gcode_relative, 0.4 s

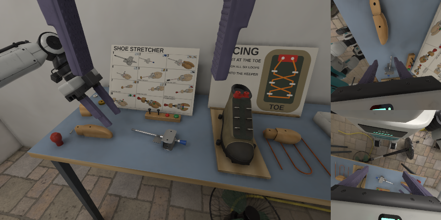R 303 34 377, 0 0 -100, 0 100 0, 128. L 551 224 103, -4 -48 -87, 100 -8 0, 60. Base. Head 4 36. Camera 158 7 424, 81 6 -58, 8 -100 0

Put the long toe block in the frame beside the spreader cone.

T2 G91 G1 X11.2 Y55.7 Z-29.1 A-5.1 B0.5 C2.0 S60.1
